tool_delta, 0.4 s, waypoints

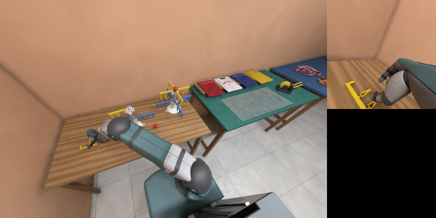R -567 782 404, -49 87 -3, -64 -34 69, 17, tips 15 24 125, 15 69 126, 6 44 75. Base. Head -20 48. Camera 881, 0 74 68, 100 0 0

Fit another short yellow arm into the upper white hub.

R539510547500540544499t500500500i500500500m500500500 B500500500 E501500
